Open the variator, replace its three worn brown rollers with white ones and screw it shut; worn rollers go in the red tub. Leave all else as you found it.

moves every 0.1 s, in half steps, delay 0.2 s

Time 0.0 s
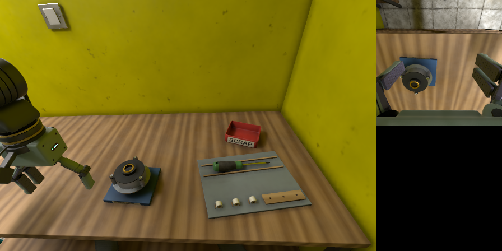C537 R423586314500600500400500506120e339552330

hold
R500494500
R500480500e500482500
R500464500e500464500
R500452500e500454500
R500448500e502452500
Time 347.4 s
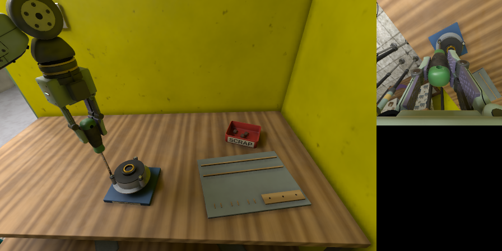C537 R435567339500600500527500596031e380539276

R500510500500476500500
R500508500
hold
hold
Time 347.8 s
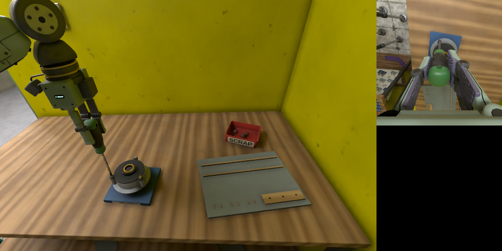C537 R436567339500600500496500600031e380539276

R500508500500548500500e497514506
R500508500500596500500e495518509
R498508500498618500500e496508503
R498508500498616498500e496506499
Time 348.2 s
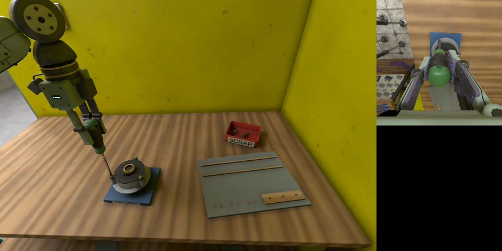C537 R435567339499600500541500591031e380541277

R498508500500616498500e495506497
R498508500500620498500e495504497
R498508500500620500500e496510503
R498508502500618500500e498506500
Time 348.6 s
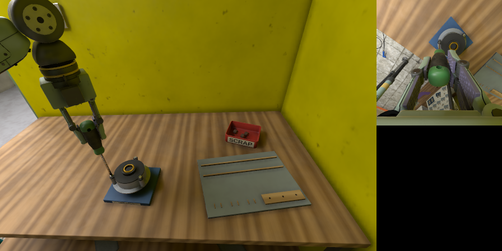C537 R435567339500600500592500539031e379541277

R498508502498620498500e498502498
R498508502498618498500e498504500
R500508502500618498500e498504500
R500508502498618498500e498504500
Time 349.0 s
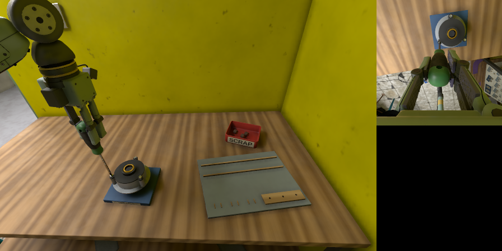C537 R434567339500600501584501446031e379541277

R501508504498618498500e498504500
R503508504498618498500e500504502
R502508502498618500500e499510506
R502508502498618498500e498506502
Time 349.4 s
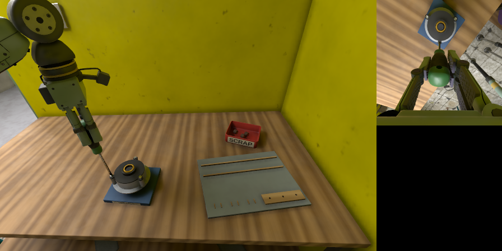C537 R434567340499600500523501403031e379541277

R502508502498620498500e497510505
R502508502498618498500e498506502
R502508502498618498500e500498498
R502508502498620498500e498506502
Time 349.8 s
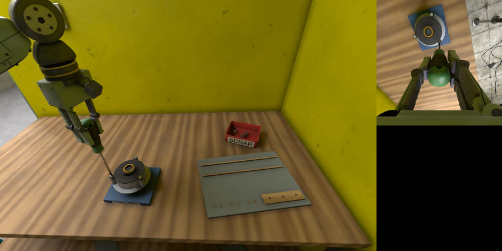C537 R435568340499600501433500426031e380541278

R502508500498618500500e498504502
R502506500498610500500e499512506
R502500500498570498500
R500494500498518498500
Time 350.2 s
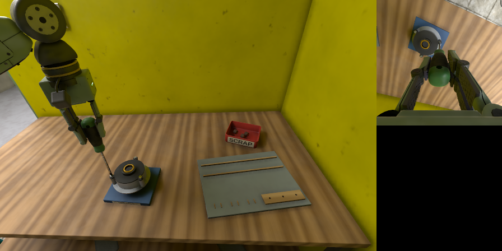C537 R435568340500600501400500491031e380542278

R500492500500458500500
R500494498500410500500e502474484
R498498500500390500500e501486490
R498500500500386500500e498500498
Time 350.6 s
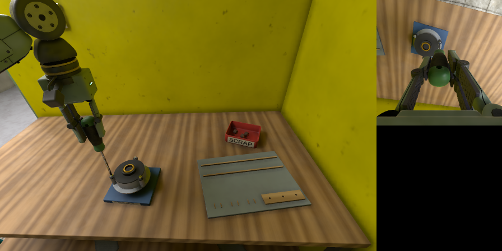C537 R435566340500600500409500458031e380539277

R498500500500384500500e498502498
R498498498502386500500e497500496
R498500498502384500500e497500496
R498500498500384500500e498504500
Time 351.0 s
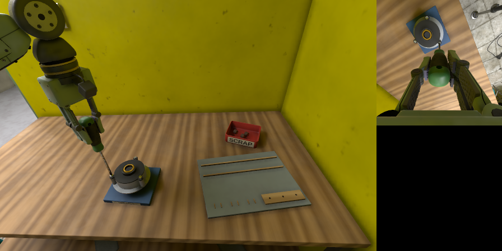C537 R435566340500600500474500404031e380539276

R500500498500386500500e500502500
R500500498500386500500e500498498
R499498496500384500500e499498496
R500500498500384500500e498504500
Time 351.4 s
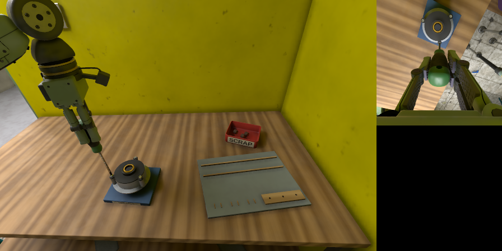C537 R434566340500600500556500417031e380539276

R502500498500384500500e500502500
R502500500500384500500e500498498
R502500500500384500500e500500500
R502500500500382500500e498502500
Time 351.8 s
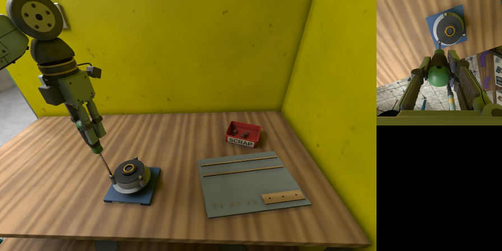C537 R435567339500600500598500478031e380539276

R502500500500386500500e500498498
R502498500500384500500e500502500
R502498500500384500500e500504502
R502500500500382500500e500500500
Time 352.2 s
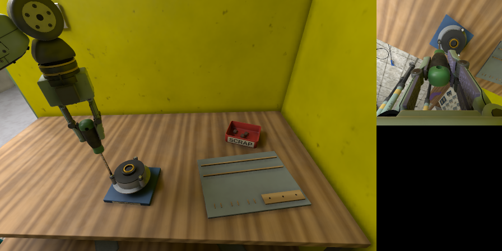C537 R435566339500600500573500569031e380539276

R502502502500384500500e500496498
R502504502500394500500e500498500
R500508500500434500500
R500510500500476500500
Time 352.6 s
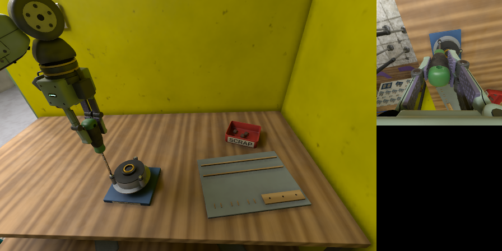C537 R436567339500600500507500600031e380539276

R500508500
hold
hold
R500508500500548500500
R500508498500596500500e495520509
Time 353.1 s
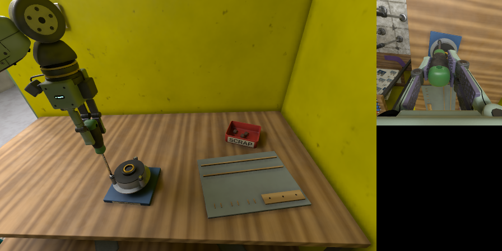C537 R435568339500600500497500600031e380538276

R498508500498614500500e497512505
R498508500498620498500e496508501
R498508500498620498500e497502496
R498508500500620500500e496506499
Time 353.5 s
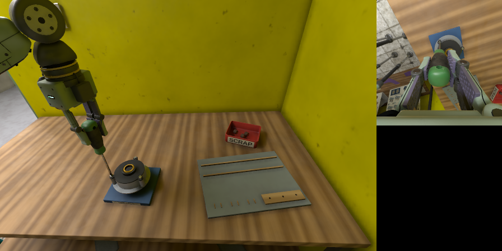C537 R435568339500600500567500575031e379541277

R498508500500618500500e496508501
R498508502498616498500e498504498
R498508502498618498500e498506500
R500508502500618498500e498502498
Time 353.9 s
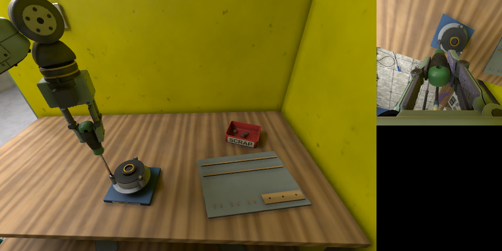C537 R435568339499600500600501508031e379541277

R500508502500620498500e498504500
R501508504498618498500e497510505
R501508504498618498500e498506502
R500508502498618498500e498504500
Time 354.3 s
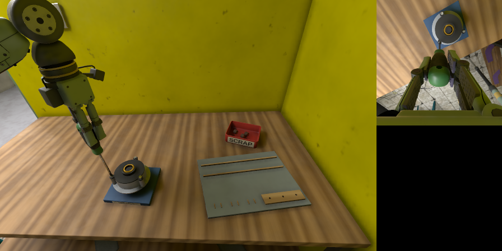C537 R434568339499600501571501429031e379541277

R502508502498620498500e498504500
R502508502498618498500e498504500
R502508502498618498500e499510506
R502508502498620498500e498506502
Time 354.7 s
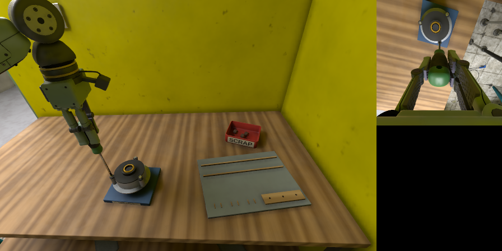C537 R435568340499600501481501402031e379541277

R502508502498620498500e499508504
R502508500498620498500e498506502
R502508500498618498500e500498498
R502506500498610500500e500502502
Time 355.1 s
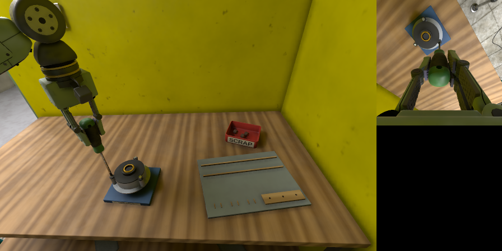C537 R435568340500600501413500451031e380541278

R502500500498568500500
R500494500498520498500
R500492500498460498500
R500494500500410500500e503482490
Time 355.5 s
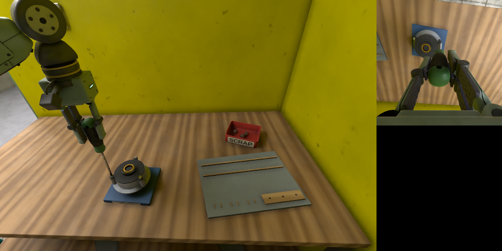C537 R435568340500600500400500500031e380542278

R498498500500390500500e501490492
R496500501500386500500e497500496
R498498498500384500500e498502498
R500498498500384500500e498502498
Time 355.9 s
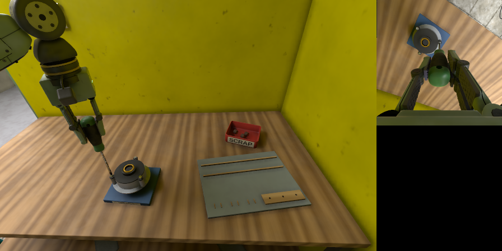C537 R435567340500600500428500431031e380539276

R498500498500386500500e497500496
R498500498500384500500e498502498
R500500498500384500500e498502498
R500500498500386500500e500500498
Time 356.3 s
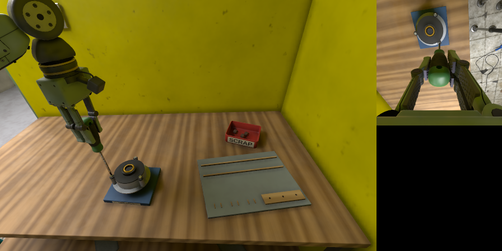C537 R435567340500600500506500400031e380539276

R500500498500384500500e500500500
R500500498500382500500e500500500
R502500498500384500500e500500500
R502500498500386500500e500502502
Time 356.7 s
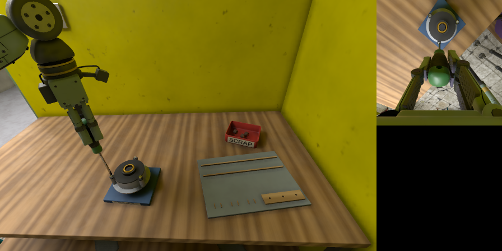C537 R435567339500600500573500431031e380539276

R502498500500382500500e500500502
R502500500500384500500e500498500
R502500500500384500500e502496500
R502500500500384500500e500502502
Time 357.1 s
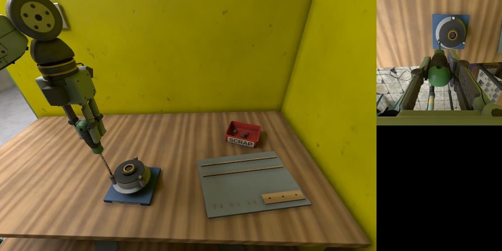C537 R435567339500600500598500522031e380539276

R502500500500386500500e500502502
R502500500500384500500e502498500
R502500502500386500500e500502502
R500502502500394500500e499508506
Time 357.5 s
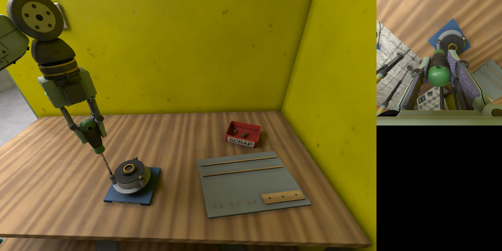C537 R435567339500600500546500589031e380539276

R500508502500432500500
R500512500500474500500
hold
hold
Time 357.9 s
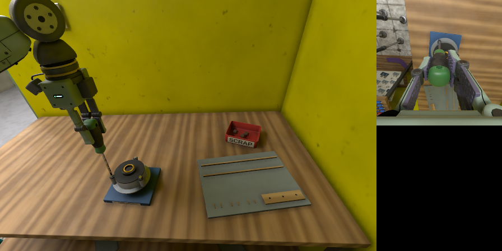C537 R436568339500600500497500600031e380540276

hold
R500508500498550500500
R500508498500598500500e497516508
R500508498500616500500e497500496
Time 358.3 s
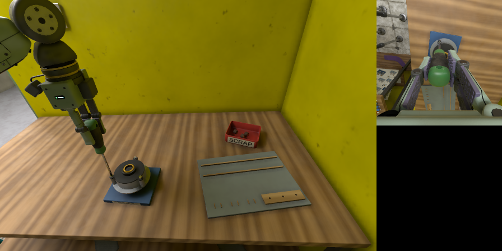C537 R436568339500600500510500600031e379541277

R498508500498616500500e497502496
R498508500498618500500e498506500
R498508500498616498500e497500494
R498508500500618498500e496506499
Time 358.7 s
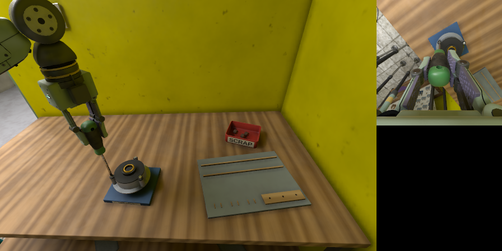C537 R435568339499600500575500566031e379541277

R498508502500616498500e496506501
R498508502498618500500e498506502
R500508502498618500500e498508502
R500508502500620498500e498502498
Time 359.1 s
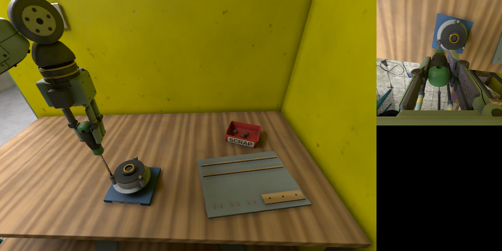C537 R435568339500600500599500486031e379541277

R498508502498620498500e498504500
R501508504498620498500e498506502
R501508504498620498500e498504502
R502508502498620498500e498506502
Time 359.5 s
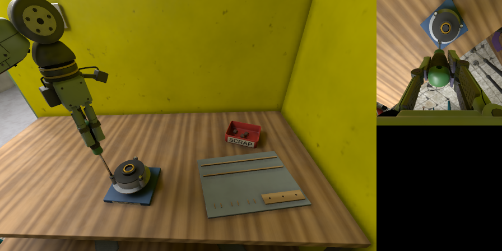C537 R434568339499600501554501416031e379541277

R502508502500620498500e498504500
R502508502498618498500e498504500
R502508502498620498500e499508504
R502508502498620498500e498506502
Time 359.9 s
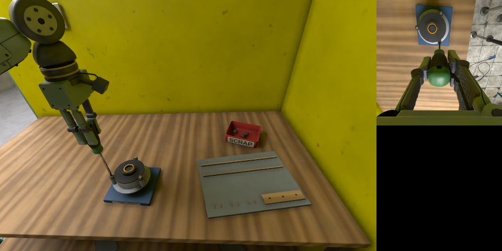C537 R435568340499600501460500408031e379541277

R502508502498620498500e499510504
R502508500498618498500e498504502
R502506500498608500500e497512506
R502500500498572500500
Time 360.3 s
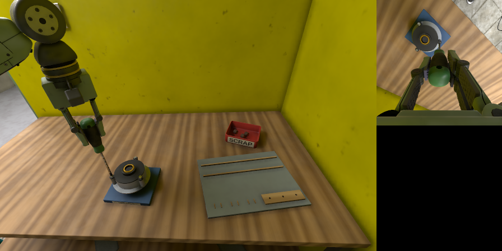C537 R435568340500600501408500460031e380541278

R502494500498520498500
R500492500500460498500
R500494498500410500500
R498498498500386500500e502484488
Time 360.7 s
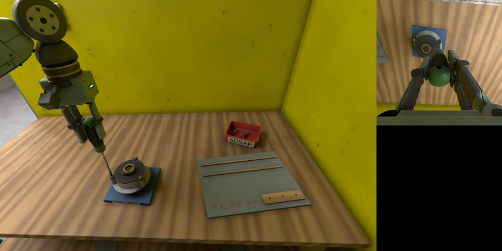C537 R435567340500600500400500496031e380541278

R496500501500386500500e498504498
R496500501500386500500e498502498
R500498498500386500500e500498498
R500498498502384500500e498502498
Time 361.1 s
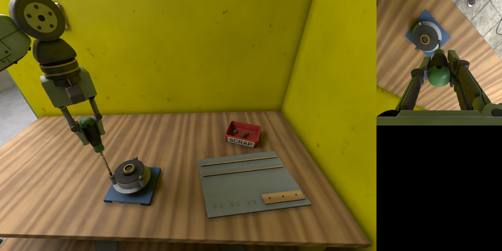C537 R435567340500600500436500423031e380539277

R498500498500382500500e498502498
R498500498500386500500e500498498
R500500498500384500500e500500498
R502500498500382500500e498502500
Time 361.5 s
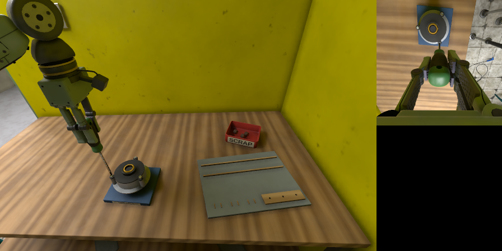C537 R434567340500600500516500401031e380539276

R502500498500384500500e498502500
R502500498500384500500e500498498
R502500498500384500500e500500500
R502498500500384500500e500502500
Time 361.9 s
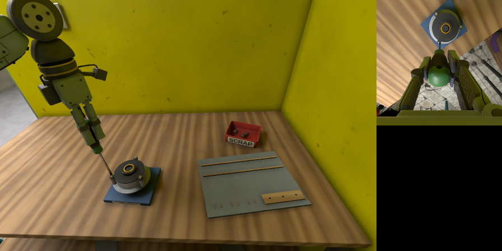C537 R435567339500600500591500458031e380539276

R502500500500384500500e500500500
R502500500500384500500e500500500
R502500500500386500500e500500500
R502500500500386500500e502500502
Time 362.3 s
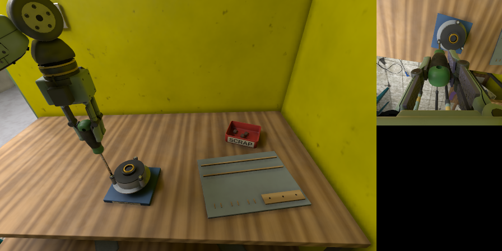C537 R435567339500600500595500532031e380539276

R502500502500386500500e501502504
R500500502500382500500e500500502
R500502502500392500500e500500500
R500508500500430500500
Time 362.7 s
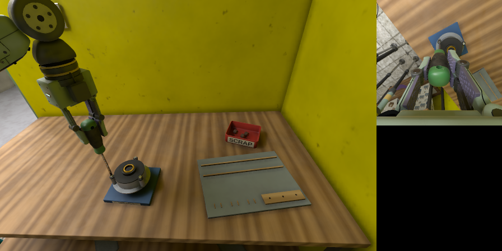C537 R436567339500600500538500593031e380539276

R500512500
hold
hold
R500508500498546500500
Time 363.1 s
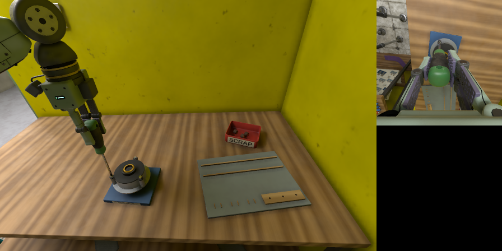C537 R435568339500600501497499600031e380539276

R500508500500590500500e497516508
R500508500500610500500e498506500
R498508498500610500500e496508501
R498508500500612500500e494510501
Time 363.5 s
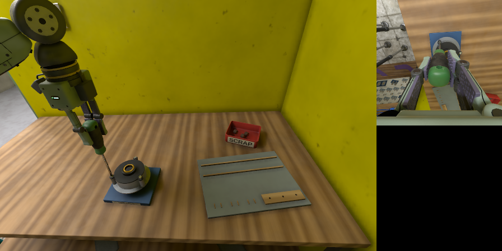C537 R435568339500600500537500593031e380540277

R498506500498610498500e496510503
R498506500498594498500e498504498
R500506500500578498500e497500494
R500506500500570498500
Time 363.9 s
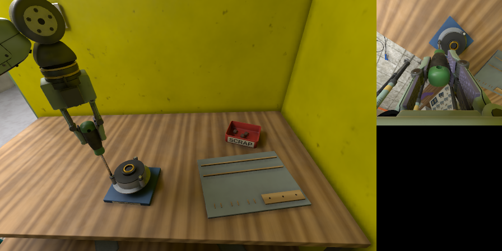C537 R435568339500600500595500532031e379541277

R500506502500570500500e497498496
R500506502498568498500
R498506502500568498500e496512503
R500506502500570498500e497502496
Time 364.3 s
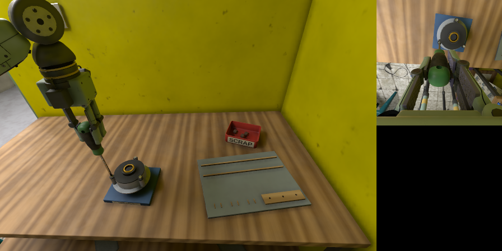C537 R435568339499600500599501488031e379541277

R500506502500568498500
R500506502500570498500e497510505
R500506502500570498500e499498496
R500506502500568498500
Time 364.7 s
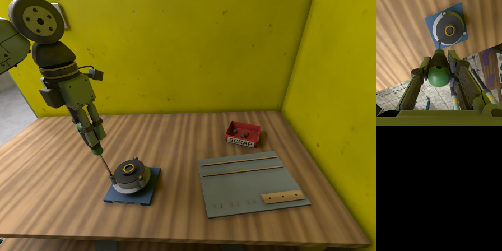C537 R435568339499600500582501442031e379542277

R500506502500568498500e498502498
R500506502498568498500e499496496
R502506502500568498500
R502506502500570500500e498506502
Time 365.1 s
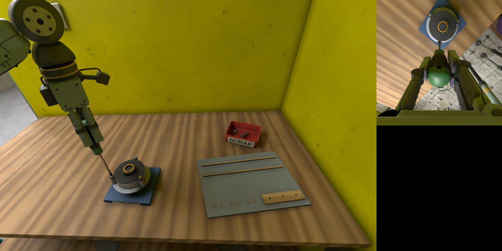C537 R434568340500600500544500410031e379541277

R502506502498570498500e500498498
R500506502498568498500
R500506502500568498500e496508503
R500506502498570498500e498500498
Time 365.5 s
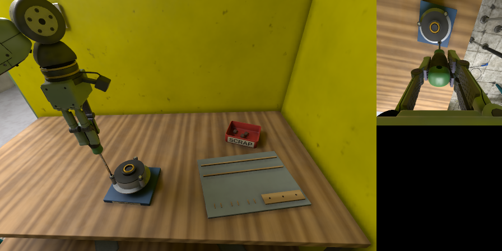C537 R435568340499600501496500400031e379542277

R502506500500570498500e498504500
R502506500500568500500e499498496
R502506502498568498500
R502506502498568498500e499510506
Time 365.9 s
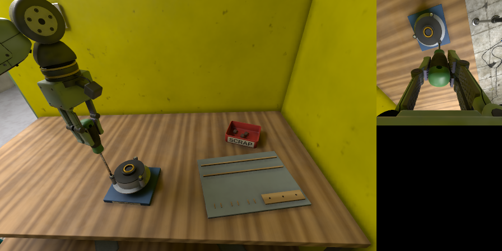C537 R435568340499600501448500414031e379541277

R502506500498570498500e500498498
R502506500498568498500
R502506500498566498500e497516508
R502506500498554498500e498508502
